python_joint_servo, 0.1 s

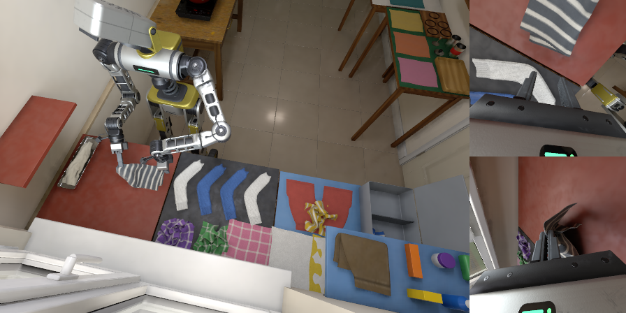R joints -2 1 -17 119 -1 -71 73, 458 -102 905, 70 20 -69, -55 -47 -69, 4. L joints 64 37 -83 104 68 -84 -3, 407 124 887, 1 -4 -100, -94 -35 1, 44. Torso joints 478. Base. Camera 781 557 1980, -43 -9 -90, -24 97 2
right.servo_j([-0.032, 0.010, -0.293, 2.084, -0.014, -1.239, 1.279])
right.gripper.move(0.004)
left.servo_j([1.111, 0.653, -1.454, 1.817, 1.188, -1.459, -0.055])
left.gripper.move(0.044)
torso.move(0.478)
base.move(0.000, 0.000, 0.000)

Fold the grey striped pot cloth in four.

right.servo_j([-0.026, -0.004, -0.250, 2.072, 0.024, -1.263, 1.342])
right.gripper.move(0.001)
left.servo_j([1.092, 0.560, -1.488, 1.779, 1.141, -1.471, 0.010])
torso.move(0.480)
